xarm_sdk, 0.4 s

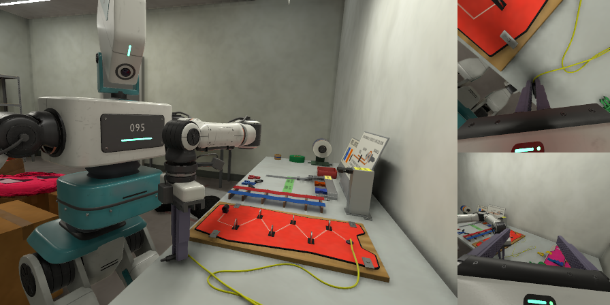R 321 -396 1177, 71 69 -12, 69 -72 -3, 128. L 370 -63 821, 0 1 -100, 92 -39 0, 11. Base. Camera 730 -454 1131, -52 84 -16, 84 54 5
right.set_servo_cartesian([321.1, -396.5, 1177.3, -164.5, -83.1, 28.7])
right.set_gripper_position(850)
left.set_servo_cartesian([369.7, -62.8, 821.3, -179.7, -0.4, 67.3])
left.set_gripper_position(70)
base.move(0.0, 0.0, 0.0)

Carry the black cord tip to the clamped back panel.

right.set_servo_cartesian([320.9, -396.5, 1177.3, -164.6, -83.1, 28.7])
left.set_servo_cartesian([384.3, -54.6, 858.4, -184.9, -1.9, 58.8])
left.set_gripper_position(2)
